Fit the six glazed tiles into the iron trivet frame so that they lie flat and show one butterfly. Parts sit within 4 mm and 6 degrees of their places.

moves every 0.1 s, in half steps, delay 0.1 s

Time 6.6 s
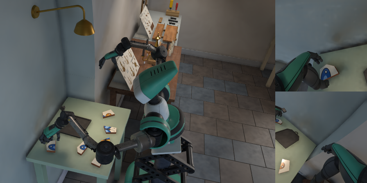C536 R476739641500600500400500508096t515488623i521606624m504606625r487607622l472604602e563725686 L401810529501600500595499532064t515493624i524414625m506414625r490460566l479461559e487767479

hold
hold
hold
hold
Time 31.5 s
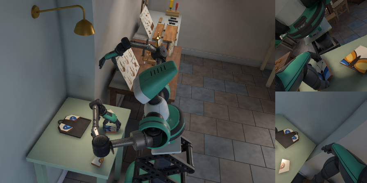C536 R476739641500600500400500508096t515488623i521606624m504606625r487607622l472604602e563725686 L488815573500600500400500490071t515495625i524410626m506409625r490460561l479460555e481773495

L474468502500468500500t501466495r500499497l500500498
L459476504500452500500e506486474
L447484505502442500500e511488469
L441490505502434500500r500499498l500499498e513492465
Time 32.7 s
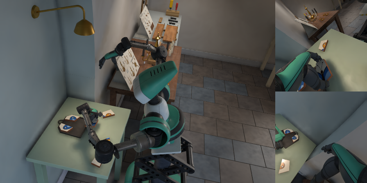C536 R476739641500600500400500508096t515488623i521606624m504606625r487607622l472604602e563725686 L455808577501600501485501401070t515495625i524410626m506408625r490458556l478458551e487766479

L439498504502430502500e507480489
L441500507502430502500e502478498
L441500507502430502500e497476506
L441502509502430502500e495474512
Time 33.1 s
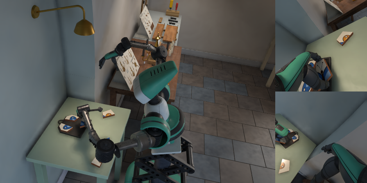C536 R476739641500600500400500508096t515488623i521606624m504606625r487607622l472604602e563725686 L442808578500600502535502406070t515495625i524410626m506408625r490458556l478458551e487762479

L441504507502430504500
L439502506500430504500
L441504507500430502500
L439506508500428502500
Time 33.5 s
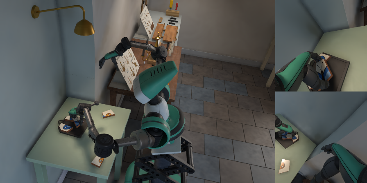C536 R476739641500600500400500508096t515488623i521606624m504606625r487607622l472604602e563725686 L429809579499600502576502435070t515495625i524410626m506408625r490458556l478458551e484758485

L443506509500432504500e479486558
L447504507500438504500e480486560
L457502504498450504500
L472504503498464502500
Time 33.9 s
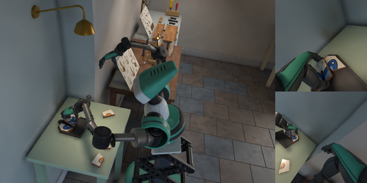C536 R476739641500600500400500508096t515488623i521606624m504606625r487607622l472604602e563725686 L418811581497600501596503474070t515495625i524410626m506408625r490458556l478458551e481756497

L484502503498478502500
hold
hold
hold
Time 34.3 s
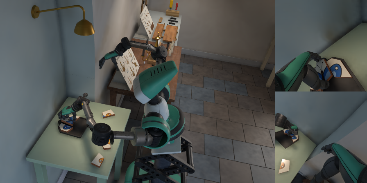C536 R476739641500600500400500508096t515488623i521606624m504606625r487607622l472604602e563725686 L416811581497600499599503484070t515495625i524410626m506408625r490458556l478458551e480756500

hold
hold
L504500498
L511500495500498500500
L513504493
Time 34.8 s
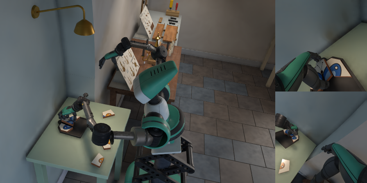C536 R476739641500600500400500508096t515488623i521606624m504606625r487607622l472604602e563725686 L417811581496600499599504484070t515495625i524410626m506408625r490458556l478458551e480756499

L511508495500498500500
L506514497
L502516498
L500516500
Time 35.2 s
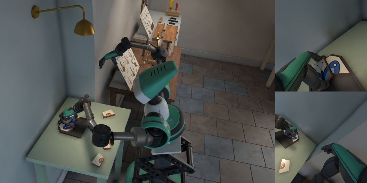C536 R476739641500600500400500508096t515488623i521606624m504606625r487607622l472604602e563725686 L418814580496600499599504485070t515495625i524410626m506408625r490458556l478458551e480757498

L500514502
L496508502
L492504501
L490500503
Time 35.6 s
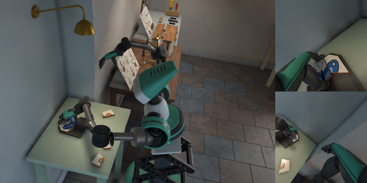C536 R476739641500600500400500508096t515488623i521606624m504606625r487607622l472604602e563725686 L418816580496600499599503485070t515495625i524410626m506408625r490458556l478458551e480759499

L492500503
hold
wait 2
Lt501483499i499509500m500509499
Lt500501500i500501500m500501500
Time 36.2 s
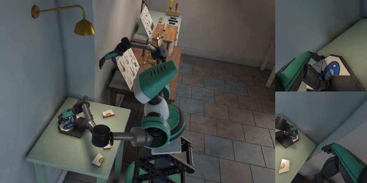C536 R476739641500600500400500508096t515488623i521606624m504606625r487607622l472604602e563725686 L416817580496600499599504485071t515495624i523410626m506408625r490458556l478458551e480759500

Li500499500m500499500
Lt500501500i500498500m500498500
Lt500500501i500497500m500497500
Lt500501500i500497500m500497500
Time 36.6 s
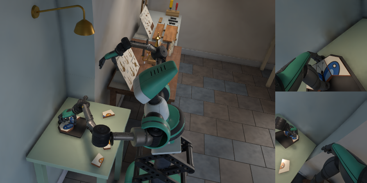C536 R476739641500600500400500508096t515488623i521606624m504606625r487607622l472604602e563725686 L416817580496600499599504485077t515498625i523407626m506406625r490458556l478458551e480759500

Lt500506500i500495500m500496500r500501502l500501503
Lt500505500i500497500m500498500r500502506
Lt500503500i500499500l501502506
Lm500501500l500501503
Lr500500502
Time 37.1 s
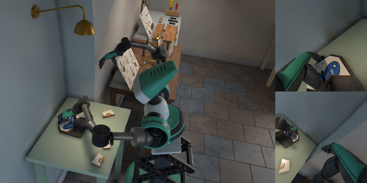C536 R476739641500600500400500508096t515488623i521606624m504606625r487607622l472604602e563725686 L416817580496600499599504485085t514503625i524404626m506403625r490460562l478460555e480759500

Lr500500502l500500502
hold
L500492500r500500502
L500480500r500500502l501500502
L504470496500506500500e503482494
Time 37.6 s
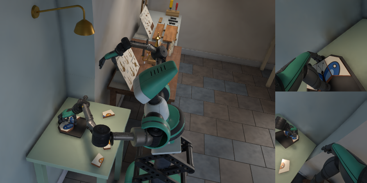C536 R476739641500600500400500508096t515488623i521606624m504606625r487607622l472604602e563725686 L416815580496600499599504485084t514503625i523404626m506404625r490460565l478461558e480758500

L515470491500516500500
L528474482500532500500
L544484476500548498500
L553490469500560498500
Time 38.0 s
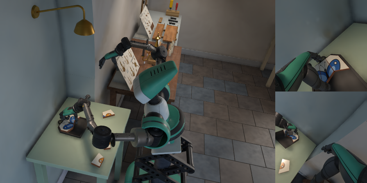C536 R476739641500600500400500508096t515488623i521606624m504606625r487607622l472604602e563725686 L421810577497600500593503464084t514503625i523404626m506404625r490460566l479461559e482756491

L559494465500568498500e535506421
L564496464498572498500
L564496464498572498500
L563498466500574498500
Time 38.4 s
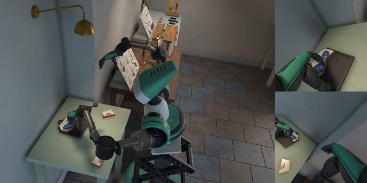C536 R476739641500600500400500508096t515488623i521606624m504606625r487607622l472604602e563726686 L434809570497600501565502424084t514503625i523404626m506404625r490460566l479461559e489759476

L563500466500574498500
L562502463500572498500
L564502464498572498500
L563504466498574498500e516516481
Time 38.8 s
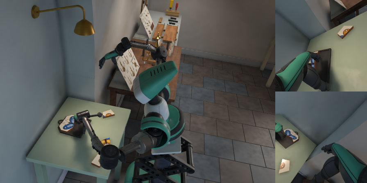C536 R476739641500600500400500508096t515488623i521606624m504606625r487607622l472604602e563726686 L445809563498600502525502403084t514503625i523404626m506404625r490460566l479461559e494763469

L563504466498574498500e509512491
L563506466498574496500e505512494
L563508466498574496500e502512498
L561510465498574498500
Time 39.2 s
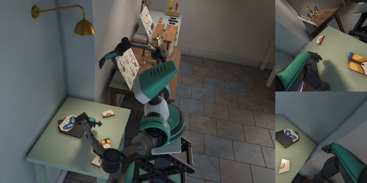C536 R476739641500600500400500508096t515488623i521606624m504606625r487607622l472604602e563726686 L460810555499600502467502406084t514503625i523404626m506404625r490460566l479461559e497767465

L564508464498572498500
L566512464496572498500
L563512466496574500500
L559512467496570500500e493500505
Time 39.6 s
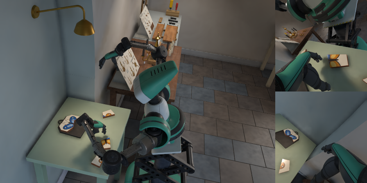C536 R476739641500600500400500508096t515488623i521606624m504606625r487607622l472604602e563725686 L473812548499600501424500435084t514503625i523404626m506404625r490460566l479461559e497769465

L555510469496564498500e496498504
L547508474498552498500e495500506
L534506483498538498500
L519504490498522500500
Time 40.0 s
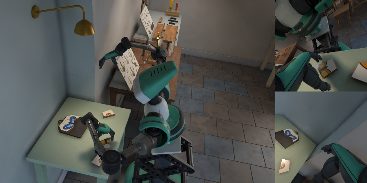C536 R476739641500600500400500508096t515488623i521606624m504606625r487607622l472604602e563725686 L482814542500600501406500467084t514503625i523404626m506404625r490460566l479461559e497769466

hold
hold
hold
hold
hold
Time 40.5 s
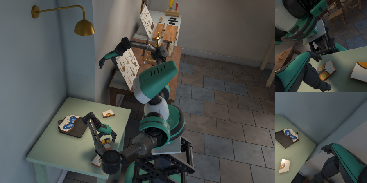C536 R476739641500600500400500508096t515488623i521606624m504606625r487607622l472604602e563725686 L483814542500600500404500471084t514503625i523404626m506404625r490460566l479461559e497769466

L504506502t501496500i500504500m500505500
L506512505
L506518505498500498500i500504500m500505500
L502518502t500497500i500504500m500505500
L500516500t500496500i500504500
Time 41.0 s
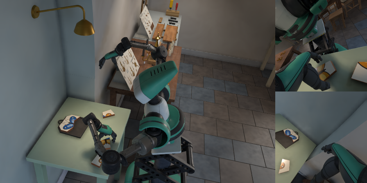C536 R476739641500600500400500508096t515488623i521606624m504606625r487607622l472604602e563725686 L484816542500600500404500471075t515499625i523408626m506409625r490460566l479461559e496770466

L500510500
L502506500t500501500i500499500
Lt500493500i500503500m500504500r500500499l500500499
Lt500499500i500501500m501500500r500500501l500501500
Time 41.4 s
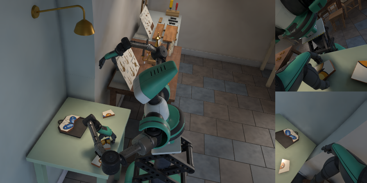C536 R476739641500600500400500508096t515488623i521606624m504606625r487607622l472604602e563725686 L484819543501600499404501471069t515496625i523411626m506413625r490460566l479461559e496771466

Lt500496500i500502500m500502500r499500500
Lt500500499i500501500m500503500r500500501l500500501
Lt500497500i500504500m500505500
Lt500496500m500505500
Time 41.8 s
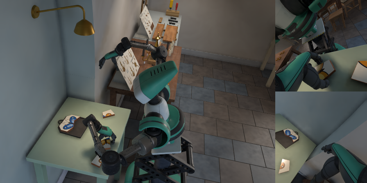C536 R476739641500600500400500508096t515488623i521606624m504606625r487607622l472604602e563725686 L484819543501600499404501471061t515492624i523414626m506417625r490460566l479461560e496771466

Lt500495500i500504500m500505500
Lt500496500i500504500m500505500
Lt500496500i500505500m500505500
Lt500501500i500505500m500501500
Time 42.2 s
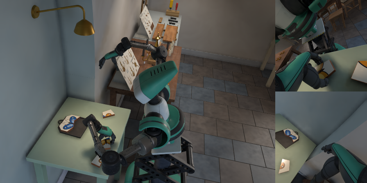C536 R476739641500600500400500508096t515488623i521606624m504606625r487607622l472604602e563725686 L484819543501600499404501471052t515488625i523420626m506421626r490460566l479461560e496771466

Li500505500
Li500505500
Li500505500
Lt500498500i500501500
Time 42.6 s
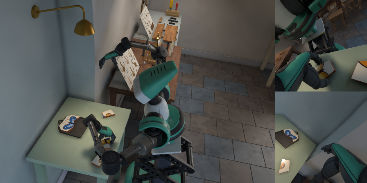C536 R476739641500600500400500508096t515488623i521606624m504606625r487607622l472604602e563725686 L484819543501600499404501471052t515490624i523425626m506422625r490460566l479461560e496771466

Lt500486499i500505499m500506499r500500498l500500499
Lt501474496i499511498m500512497r500500497l501500497
Lt502467492i499516496m499515495
L500496500t503469493r500500497l501500497
L500484500t503467492i498518496m499517495r500500497l500500497
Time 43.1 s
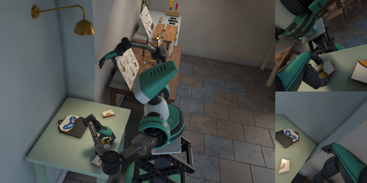C536 R476739641500600500400500508096t515488623i521606624m504606625r487607622l472604602e563725686 L484819542501600499404501471047t515486624i524426625m506423625r490460563l479461557e496771466

L498468502500498500500
L487460509500492500500r500500497l500500498
L472460520500484500500l500499498
L451468532500470500500r499500497l500499498e482484520
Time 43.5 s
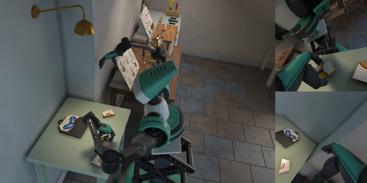C536 R476739641500600500400500508096t515488623i521606624m504606625r487607622l472604602e563725686 L481812544501600499406501466047t515486624i523426625m506424625r491460560l479461554e495769468

L434476544502458500500e478486526
L421484553502452502500e475490532
L414490556500448502500r500499498l500499499e472494538
L412494558500446502500e474494538
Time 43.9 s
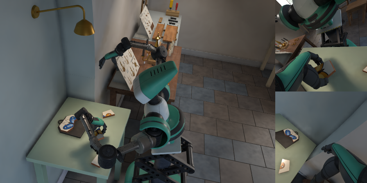C536 R476739641500600500400500508096t515488623i521606624m504606625r487607622l472604602e563726686 L468808553501600500419501441047t515486624i523426625m506424625r490460558l478460552e491767472

L412498558502446502500e474496540
L410504558502446502500r500498499l500499499e476498542
L412508558502446502500e478498542
L419510553502450502500e480498542
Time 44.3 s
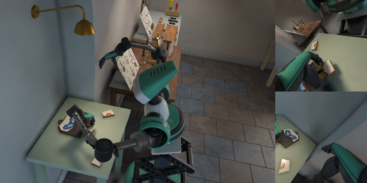C536 R476739641500600500400500508096t515488623i521606624m504606625r487607622l472604602e563725686 L448809567502600500452501412047t515486624i523426625m506424625r490458556l478458551e484766484

L429510548500456504500
L447508535500468504500
L466508523502478502500
L483504510
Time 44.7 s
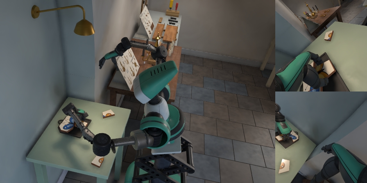C536 R476739641500600500400500508096t515488623i521606624m504606625r487607622l472604602e563725686 L436811575501600500474500403047t515486624i523426625m506424625r490457556l478458551e482766491

L494500503500496502500
L500498500
hold
hold
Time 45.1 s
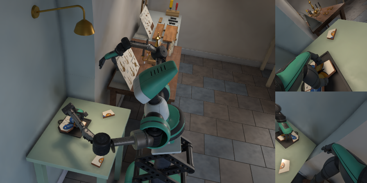C536 R476739641500600500400500508096t515488623i521606624m504606625r487607622l472604602e563725686 L435811576500600500476500403047t515486624i523426625m506424625r490457556l478458551e481766491

hold
L500504500500500498500
L498508500498500496500
L498514500
L500518500
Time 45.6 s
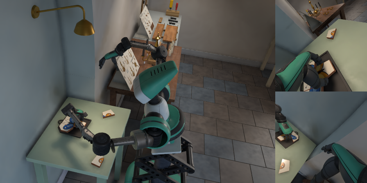C536 R476739641500600500400500508096t515488623i521606624m504606625r487607622l472604602e563725686 L435813576502600499476500403047t515486624i523426625m506424625r490457556l478458551e481767492

L500518500
L500516500
L500510500
L500506500
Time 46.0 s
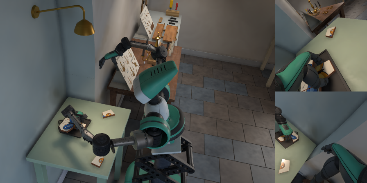C536 R476739641500600500400500508096t515488623i521606624m504606625r487607622l472604602e563725686 L435817576502600499476499403047t515486624i523426625m506424625r490457556l478458551e481769493

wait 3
Lt501483497i499509498m500508498
Lt499500500i500501500m500501500
Lt500501500i500499500m500499500
Lt500501500i500498500m500498500
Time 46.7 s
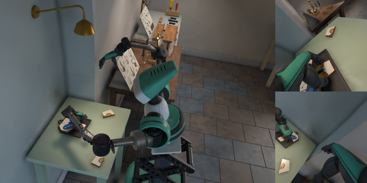C536 R476739641500600500400500508096t515488623i521606624m504606625r487607622l472604602e563725686 L435817576502600499476499403049t515489624i523425626m506423625r490457556l478458551e481769493

Lt500501500i500497500m500498500
Lt500502500i500497500m500497500
Lt500504500i500492500m500494500r500500503l500501503
Lt500502500m500495500r500501504
Lr500502507l501502506
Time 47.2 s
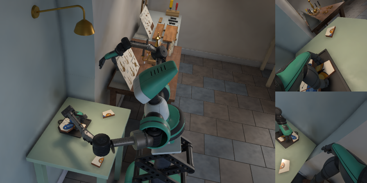C536 R476739641500600500400500508096t515488623i521606624m504606625r487607622l472604602e563725686 L435817576502600499476500403059t515492624i523419626m506418625r490458557l478459552e481769493

Lt500499500l500501503
Lr500500503l500500503
Lt500499500r500500502l500500502
Lt500499500r500500502
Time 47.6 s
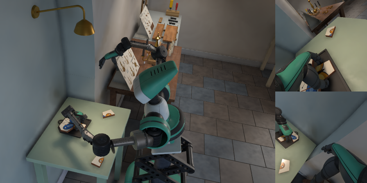C536 R476739641500600500400500508096t515488623i521606624m504606625r487607622l472604602e563725686 L435817576502600499476499403060t515491624i523416626m506416625r490459564l478460558e481769493

hold
Lr500500502l501500501
L500494500t500506500i500494500m500494500
L500482500t500511500i500488500m500488500
L507470493t500513500i500487500m500487500l500501501
L516468477500502500500e508480475
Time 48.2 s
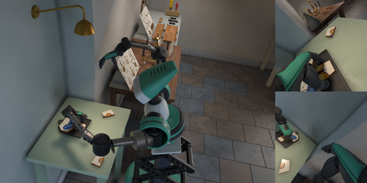C536 R476739641500600500400500508096t515488623i521606624m504606625r487607622l472604602e563725686 L435815576502600499476500403071t515496625i523410626m506410625r490459566l479460559e481768493

L530474453500506500500r500501500
L543480430500508500500
L554488413500512500500
L561494403500514500500e552500414
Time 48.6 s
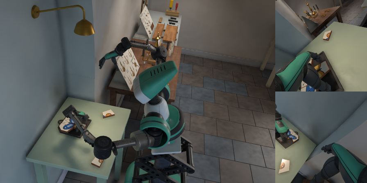C536 R476739641500600500400500508096t515488623i521606624m504606625r487607622l472604602e563725686 L441810565501600499472499404088t515505624i523401626m506402625r490460566l478461560e487766479

L563498399500514498500e562500415
L563500399500512498500e568502420
L564502397500512500500e573504426
L564508397500514500500e576506433
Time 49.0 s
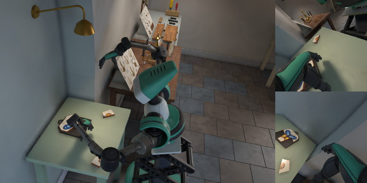C536 R476739641500600500400500508096t515488623i521606624m504606625r487607622l472604602e563726686 L454809544500600500463500407088t515505624i523401626m506402625r490460566l478461560e501766461

L564510397500514498500e582504439
L566516398498514498500e585504446
L561514403500514498500e585502454
L556516411500512498500
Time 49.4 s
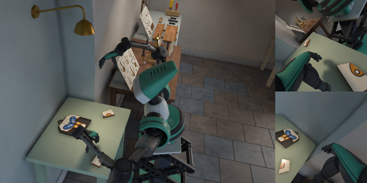C536 R476739641500600500400500508096t515488623i521606624m504606625r487607622l472604602e563725686 L465811525500600500456500410088t515505624i523401626m506402625r490460566l478461560e514767451

L545514428500510498500
L531510449498508500500
L519506470
hold
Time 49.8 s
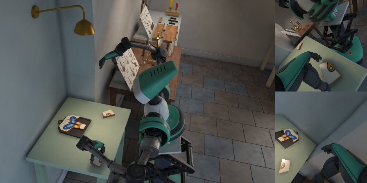C536 R476739641500600500400500508096t515488623i521606624m504606625r487607622l472604602e563726686 L475814509499600500449500414088t515505624i523401626m506402625r490460566l478461560e529767445

hold
L500500500
hold
hold
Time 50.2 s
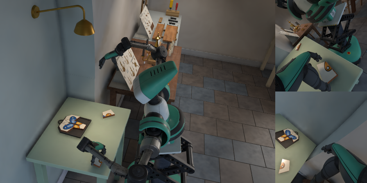C536 R476739641500600500400500508096t515488623i521606624m504606625r487607622l472604602e563726686 L476814508500600500449500414088t515505624i523401626m506402625r490460566l478461560e529767445

L502506500500500498500
L504512502
L504516502500500498500
L504518500
L502516500
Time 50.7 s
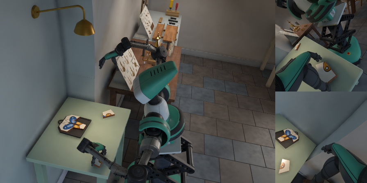C536 R476739641500600500400500508096t515488623i521606624m504606625r487607622l472604602e563726686 L476816508501600500449500414088t515505624i523401626m506402625r490460566l478461560e529767445

L500512500
hold
hold
hold
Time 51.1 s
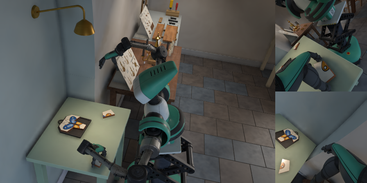C536 R476739641500600500400500508096t515488623i521606624m504606625r487607622l472604602e563726686 L476819508501600500449501414088t515505624i523401626m506402625r490460566l478461560e529768445

Lt500495500i500504500m500505500
hold
Li500504500m500505500
Lt500496500i500504500m500505500
Lt500496500i500504500m500505500
